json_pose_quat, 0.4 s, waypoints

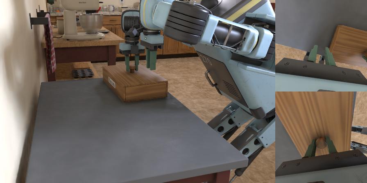R 422 -195 97, 0 1 -100, -99 -16 0, 33. L 395 57 169, 0 0 -100, 16 -99 0, 24. Base. Camera 650 1035 416, -19 -92 -33, -98 20 0
{"right": {"position": [0.422, -0.195, 0.097], "rotation": [0.004, -0.762, 0.647, 0.003], "gripper": 0.033}, "left": {"position": [0.395, 0.057, 0.169], "rotation": [0.001, -0.997, -0.078, 0.001], "gripper": 0.024}, "base": [0.000, 0.000, 0.000]}

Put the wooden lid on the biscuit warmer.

{"right": {"position": [0.422, -0.195, 0.094], "rotation": [0.003, -0.761, 0.648, 0.003], "gripper": 0.059}, "left": {"position": [0.395, 0.056, 0.169], "rotation": [0.000, -0.997, -0.080, 0.002]}}
